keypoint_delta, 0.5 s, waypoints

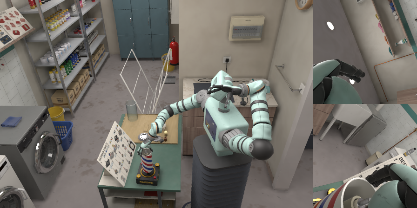R -140 1225 1183, 0 100 0, -91 0 -42, 72, tips 13 -7 104, 17 78 107, 3 78 106. L 241 629 923, -71 21 -67, 68 44 -58, 81, tips 13 10 103, 18 -89 104, 3 -90 105. Base. Camera 2340, -3 57 82, 100 6 0

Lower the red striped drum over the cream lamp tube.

R501511501486500493513500506t500516503i500492501m500488499 L500500500500500500500500500t500500500i500500500 B500500500
